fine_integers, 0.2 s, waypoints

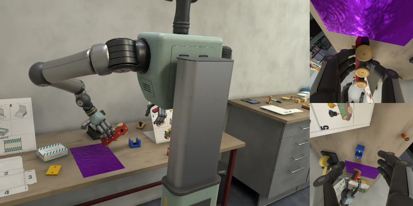R 430 -125 183, 13 34 -93, -96 -21 -21, 81, tips 0 -50 145, 23 48 147, 0 48 147, -23 48 146. L 445 145 113, -23 -52 -82, 97 -5 -24, 21, tips 0 20 144, 23 -20 146, 0 -20 146, -23 -19 146. Base. Camera -735 571 669, 82 -50 -28, -50 -86 7
42955,-12507,18314,-21919,17101,1529,8090,0,-5014,14522,2303,4794,14665,0,4846,14656,-2303,4834,14645,44467,14473,11328,19703,20062,-8244,2143,0,1956,14392,2303,-1996,14602,0,-1957,14606,-2303,-1912,14605,0,0,0

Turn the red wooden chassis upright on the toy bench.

44590,-6779,18156,-23578,13719,1148,8175,0,-5111,14519,2303,4805,14661,0,4894,14672,-2303,4871,14663,43749,15533,11511,16462,22526,-10173,653,0,-35,13584,2303,-881,14272,0,-745,14184,-2303,-790,14197,9,5,0
